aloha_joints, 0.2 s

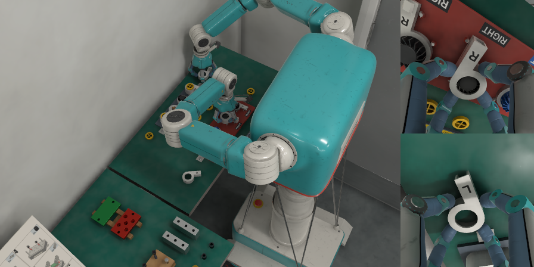R joints 82 38 -103 75 98 -58 -68, 521 -200 816, 0 0 -100, -48 88 0, 42, tips 0 -28 123, 28 0 123, 0 28 123, -28 0 123. L joints 77 10 -86 91 -106 79 -102, 335 -47 833, 0 0 -100, -95 33 0, 36, tips 0 26 122, 25 0 121, 0 -23 121, -25 0 121. Torso joints 469. Base. Camera -232 948 2415, 32 -46 -83, -86 -50 -6
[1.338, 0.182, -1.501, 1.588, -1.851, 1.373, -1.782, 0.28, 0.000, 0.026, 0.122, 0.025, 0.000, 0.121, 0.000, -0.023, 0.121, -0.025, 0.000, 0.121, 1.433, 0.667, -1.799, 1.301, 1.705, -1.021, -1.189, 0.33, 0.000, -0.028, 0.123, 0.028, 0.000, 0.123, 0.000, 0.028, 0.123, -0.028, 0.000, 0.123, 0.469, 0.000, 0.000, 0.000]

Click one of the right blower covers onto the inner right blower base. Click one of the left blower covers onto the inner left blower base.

[1.343, 0.183, -1.500, 1.592, -1.848, 1.377, -1.779, 0.31, 0.000, 0.028, 0.122, 0.027, 0.000, 0.121, 0.000, -0.025, 0.121, -0.027, 0.000, 0.121, 1.433, 0.667, -1.799, 1.301, 1.705, -1.020, -1.190, 0.25, 0.000, -0.024, 0.123, 0.024, 0.000, 0.123, 0.000, 0.024, 0.123, -0.024, 0.000, 0.123, 0.469, 0.000, 0.000, 0.000]
